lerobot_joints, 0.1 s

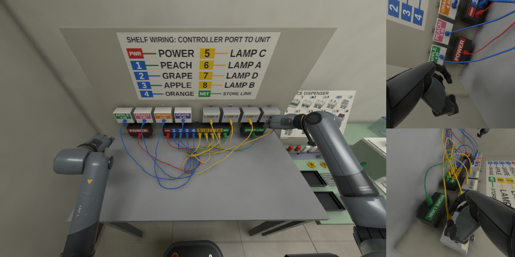R joints 7 49 10 101 77 -62 -97, 623 -425 164, 75 -18 -63, 16 98 -8, 1, tips 18 33 108, 25 56 109, 6 45 63, -14 44 56. L joints -11 14 4 131 -3 -66 -21, 496 402 141, 29 52 -81, -95 25 -18, 16, tips 17 -24 108, 26 -68 109, 6 -44 75, -13 -40 66. Torso joints 703. Base. Camera 131 -2 622, 72 -2 -70, -3 -100 0
{"right_j1.pos": 7.3, "right_j2.pos": 48.8, "right_j3.pos": 9.7, "right_j4.pos": 101.4, "right_j5.pos": 76.8, "right_j6.pos": -61.6, "right_j7.pos": -97.4, "right_grip.pos": 1, "right_thumb_x.pos": 17.9, "right_thumb_y.pos": 32.6, "right_thumb_z.pos": 107.9, "right_index_x.pos": 24.7, "right_index_y.pos": 55.7, "right_index_z.pos": 109.1, "right_middle_x.pos": 5.6, "right_middle_y.pos": 44.7, "right_middle_z.pos": 63.3, "right_ring_x.pos": -13.6, "right_ring_y.pos": 43.5, "right_ring_z.pos": 56.3, "left_j1.pos": -11.1, "left_j2.pos": 14.3, "left_j3.pos": 4.1, "left_j4.pos": 130.6, "left_j5.pos": -2.9, "left_j6.pos": -65.5, "left_j7.pos": -21.1, "left_grip.pos": 16, "left_thumb_x.pos": 17.2, "left_thumb_y.pos": -23.7, "left_thumb_z.pos": 108.1, "left_index_x.pos": 25.9, "left_index_y.pos": -68.2, "left_index_z.pos": 109.5, "left_middle_x.pos": 5.6, "left_middle_y.pos": -43.7, "left_middle_z.pos": 74.8, "left_ring_x.pos": -13.1, "left_ring_y.pos": -40.5, "left_ring_z.pos": 66.3, "t1.pos": 703.3, "forward.pos": 0.0, "left.pos": 0.0, "turn_left.pos": 0.0}

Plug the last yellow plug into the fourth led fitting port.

{"right_j1.pos": 9.5, "right_j2.pos": 49.5, "right_j3.pos": 8.7, "right_j4.pos": 99.4, "right_j5.pos": 77.4, "right_j6.pos": -63.0, "right_j7.pos": -97.1, "right_grip.pos": 0, "right_thumb_x.pos": 19.3, "right_thumb_y.pos": 42.2, "right_thumb_z.pos": 103.8, "right_index_x.pos": 23.7, "right_index_y.pos": 45.8, "right_index_z.pos": 102.1, "right_middle_x.pos": 5.6, "right_middle_y.pos": 44.7, "right_middle_z.pos": 63.4, "right_ring_x.pos": -13.6, "right_ring_y.pos": 43.5, "right_ring_z.pos": 56.4, "left_j1.pos": -11.2, "left_j2.pos": 14.3, "left_j3.pos": 4.1, "left_j4.pos": 130.7, "left_j5.pos": -2.9, "left_j6.pos": -65.5, "left_j7.pos": -21.2, "left_grip.pos": 16, "left_thumb_x.pos": 17.4, "left_thumb_y.pos": -23.2, "left_thumb_z.pos": 108.1, "left_index_x.pos": 26.0, "left_index_y.pos": -67.7, "left_index_z.pos": 109.4, "left_middle_x.pos": 5.6, "left_middle_y.pos": -43.7, "left_middle_z.pos": 74.4, "left_ring_x.pos": -13.3, "left_ring_y.pos": -40.7, "left_ring_z.pos": 66.2, "t1.pos": 703.2, "forward.pos": 0.0, "left.pos": 0.0, "turn_left.pos": 0.0}
